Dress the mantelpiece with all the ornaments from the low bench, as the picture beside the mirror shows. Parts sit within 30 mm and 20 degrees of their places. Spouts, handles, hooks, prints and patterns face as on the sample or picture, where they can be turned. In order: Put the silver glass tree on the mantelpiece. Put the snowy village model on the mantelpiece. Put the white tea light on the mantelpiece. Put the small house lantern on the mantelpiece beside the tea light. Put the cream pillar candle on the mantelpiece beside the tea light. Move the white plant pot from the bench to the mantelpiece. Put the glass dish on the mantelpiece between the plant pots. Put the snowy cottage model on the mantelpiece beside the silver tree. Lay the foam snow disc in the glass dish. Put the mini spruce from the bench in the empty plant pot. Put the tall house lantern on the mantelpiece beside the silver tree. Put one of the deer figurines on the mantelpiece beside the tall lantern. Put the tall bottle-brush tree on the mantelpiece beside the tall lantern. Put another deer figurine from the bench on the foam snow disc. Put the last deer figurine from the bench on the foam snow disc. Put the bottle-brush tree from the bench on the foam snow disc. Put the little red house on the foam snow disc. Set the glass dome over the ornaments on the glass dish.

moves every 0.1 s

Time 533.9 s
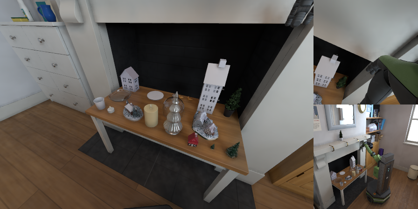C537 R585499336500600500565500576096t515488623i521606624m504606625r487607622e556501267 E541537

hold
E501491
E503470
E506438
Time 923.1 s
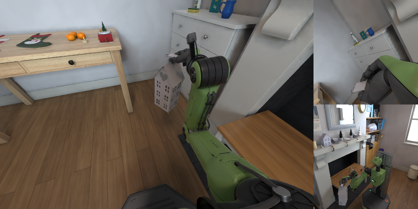C545 R519545364438537570573493568020t516526624i524561626m506561624r490543556e543603314 E486545

R500499499 B487498547
B489498540
B490498533
B492498525
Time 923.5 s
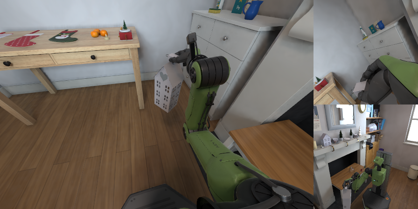C545 R519545364439537570573492568020t516526624i525561626m506561624r490543556e542603314 E486545

B495498518
R500499500 B497499511
R501499500
B495499502
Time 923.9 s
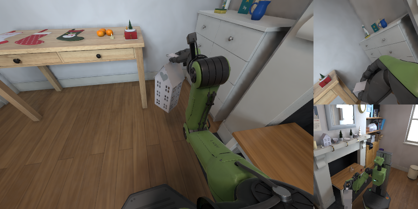C545 R520545364439537570573492568020t516526624i525561626m506561624r490543556e541603314 E486545

B486498501
B476499499
B467499492
B460499490
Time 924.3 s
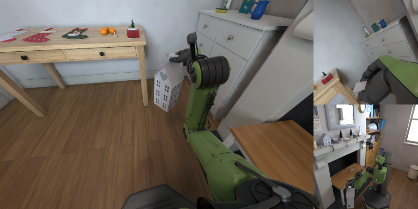C545 R519545364439537570573492568020t516526624i525561626m506562624r490543556e541603316 E486545

B452500490
B446500489
B441501490
B436501490
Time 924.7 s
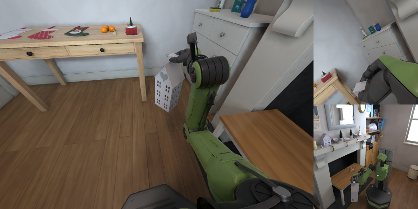C545 R520545364439537570573492568020t516526624i525561626m506562624r490543556e540603318 E486545

B433502491
B432502493
Rt506538484i496480492m499487495 B432502495
B433502496
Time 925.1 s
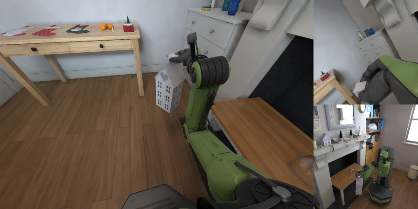C545 R519545364439537570573492568020t516526624i525561626m506562625r490543556e540603318 E486545

B436502497
B440502499
B444502500
B450501501
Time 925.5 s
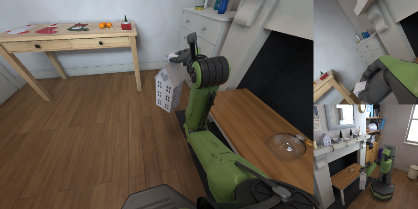C545 R519545364439537570573492568020t515527624i525561626m506562625r490543556e540603317 E486545

B458501503
B466501502
B474501502
B483501502
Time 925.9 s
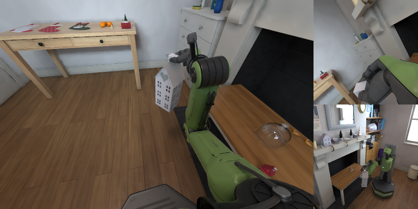C545 R519545364439537570573492568020t515527624i525561626m506562625r490543556e541603316 E486545

B492501502
B496501497
B493501489
B487502478
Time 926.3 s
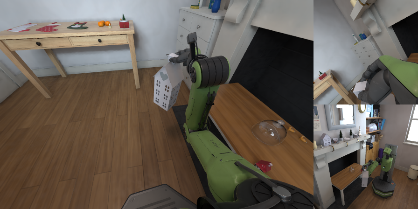C545 R520545364439537570573492568020t515527624i525561626m506562625r490543556e540603315 E486545

B480502469
R501499498 B474502463
B469502457
B464503449
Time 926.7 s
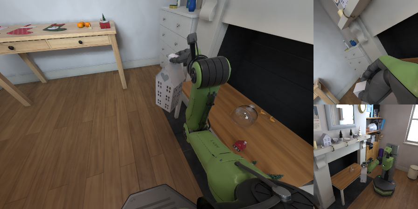C545 R520545364439537570573492568020t515527624i525561626m506562625r490543556e539603317 E486545

B460503442
R501498499 B457503437
B454504431
R501499499500500500500 B451504427
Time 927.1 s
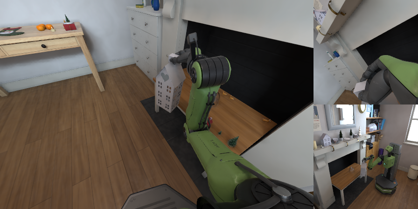C545 R520545364439537570573492568020t515527624i525561626m506562625r490543556e538603318 E486545

B449504425
B449504424
B449504423
B449504425
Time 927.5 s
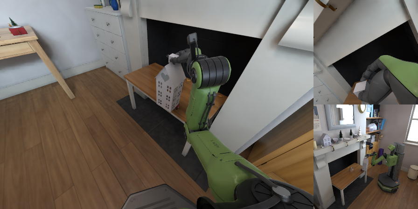C545 R520545364439537570573492568020t515527624i525561626m506562625r490543556e538603318 E486545

Rt508537483i496479491m499485493 B450504427
B452504429
B456503434
B459503441
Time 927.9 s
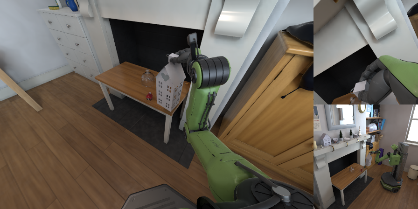C545 R520545364439537570573492568020t515527624i527560626m506562625r490543556e539603318 E486545

R499499500 B463502447
B468502454
B473502461
B478501470
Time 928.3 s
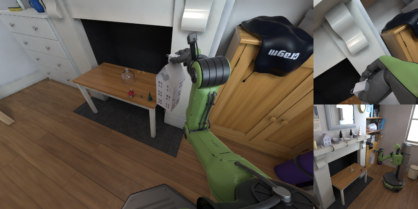C545 R520545364439537570573492568020t516527624i527560626m506562625r490543556e540603316 E486545

R499499500 B484501481
Ri493479490 B490501488
R498500501
hold
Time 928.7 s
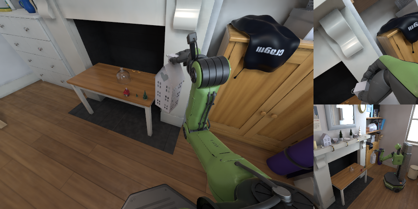C545 R519545364439537570573492568020t516527624i522561626m505562625r490543556e541603315 E486545

Ri498479492m500486494
hold
hold
hold
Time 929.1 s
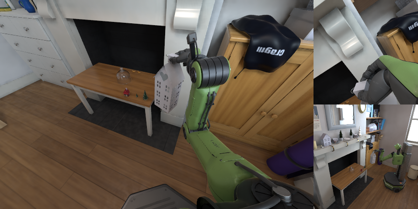C545 R519545364439537570573492568020t517527624i524562626m507562625r490543556e541603314 E486545

hold
hold
hold
hold
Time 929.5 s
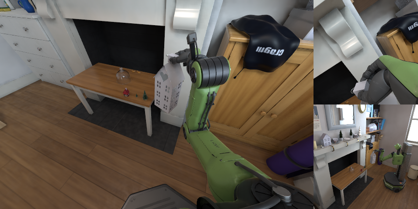C545 R519545364439537570573492568020t517527624i524562626m507562625r490543556e541603314 E486545

hold
R500496499
R500493500e500493500
R500490500e500490499
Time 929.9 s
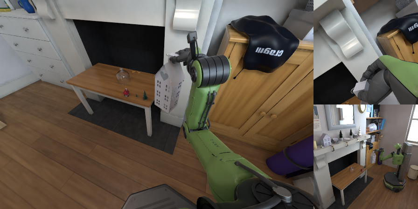C545 R520545364439537570573492568020t517527624i524562626m507562625r490543556e541603315 E486545

R500487499e500488499
R500484499e500485500
R499481499t505537484i496478491m499486493e499481500
R499478499e499478501
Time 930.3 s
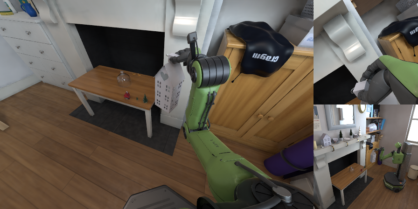C545 R519545364439537570573492568020t517527624i526561626m507562625r490543556e541604315 E486545

R499475500e498476503
R500475500e499476503
R500478499e499478501
R500478499e500478501
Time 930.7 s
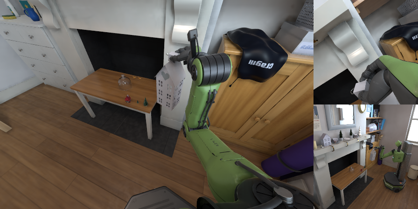C545 R520543364439537570573493568020t515527624i527561626m507563625r490543556e541602316 E486545

R500478499e500479501
R499479500e500479500
R499479500t508537484i493478491e500480500
R500480499e500481499
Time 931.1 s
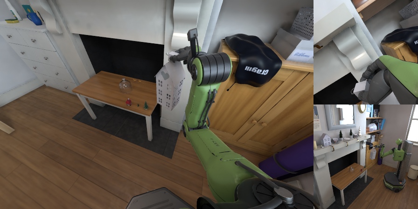C545 R519543364439537570573492568020t515527624i524561626m507563625r490543556e541602316 E486545

R500479499e500480500
R500480499i498479491e500480500
R499480500e500481500
R500479500e500479500
